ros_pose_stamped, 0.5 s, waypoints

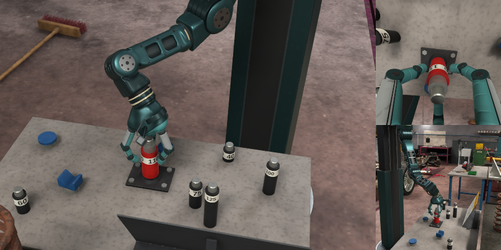R 485 -102 87, 1 0 -100, -14 -99 0, 55, tips 0 -36 153, 31 18 152, -31 18 153. Base. Camera 1234 384 924, -68 -35 -64, -46 89 2
pose: {position: {x: 0.4847, y: -0.1020, z: 0.0869}, orientation: {x: 0.998, y: -0.069, z: 0.003, w: 0.001}}
gripper: {position: 0.0549}
thumb: {thumb_x: 0.0000, thumb_y: -0.0357, thumb_z: 0.1528}
index: {index_x: 0.0308, index_y: 0.0178, index_z: 0.1525}
middle: {middle_x: -0.0311, middle_y: 0.0179, middle_z: 0.1527}
base: {forward: 0.0000, left: 0.0000, turn_left: 0.000}

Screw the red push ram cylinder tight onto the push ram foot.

pose: {position: {x: 0.4843, y: -0.1015, z: 0.0873}, orientation: {x: 0.887, y: 0.462, z: -0.002, w: 0.000}}
gripper: {position: 0.0547}
index: {index_x: 0.0310, index_y: 0.0183, index_z: 0.1524}
middle: {middle_x: -0.0306, middle_y: 0.0184, middle_z: 0.1528}
base: {forward: -0.0001, left: 0.0000, turn_left: 0.000}
